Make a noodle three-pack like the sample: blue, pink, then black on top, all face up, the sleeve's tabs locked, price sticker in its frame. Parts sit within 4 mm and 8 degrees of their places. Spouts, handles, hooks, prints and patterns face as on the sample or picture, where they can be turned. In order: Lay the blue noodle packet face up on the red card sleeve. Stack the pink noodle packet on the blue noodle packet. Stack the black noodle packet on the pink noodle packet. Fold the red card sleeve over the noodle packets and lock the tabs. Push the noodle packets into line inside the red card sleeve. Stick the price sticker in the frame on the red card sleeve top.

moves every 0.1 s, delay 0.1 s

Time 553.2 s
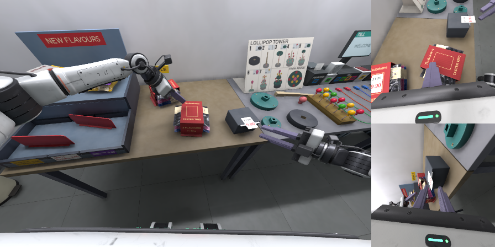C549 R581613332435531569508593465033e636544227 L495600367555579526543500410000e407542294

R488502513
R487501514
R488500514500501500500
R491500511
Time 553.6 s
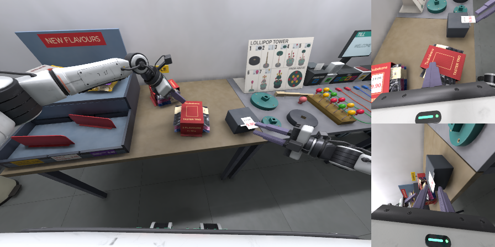C549 R576613337435531569508593465033e635547231 L495600367555579526543500410000e407542293

R493500507e499501508
hold
hold
hold
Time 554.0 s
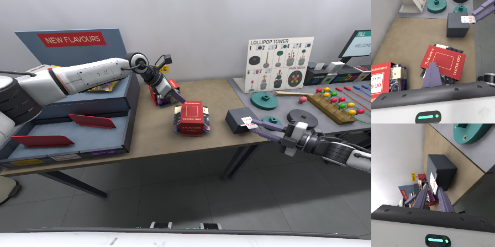C549 R574613340435531569508593465033e634548234 L495600367555579526543500410000e407542293

R500500500500500500496
hold
hold
R500500500500500500496
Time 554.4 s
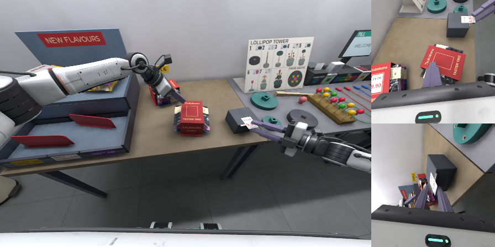C549 R574613340435531569508593465029e634548234 L495600367555579526543500410000e407542293

hold
R500500500500500500496
hold
R500500500500500500496
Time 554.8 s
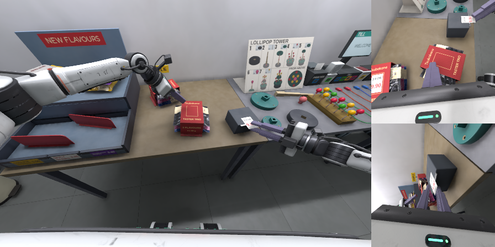C549 R574613340435531569508593465021e634548234 L495600367555579526543500410000e407542293

hold
R500500500500500500496
hold
R500500500500500500497
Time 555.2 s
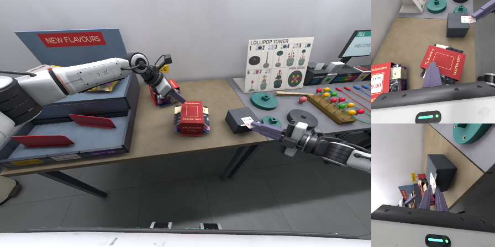C549 R574613340435531569508593465013e634548234 L495600367555579526543500410000e407542293

hold
R500500500500500500497
hold
R500500500500500500497
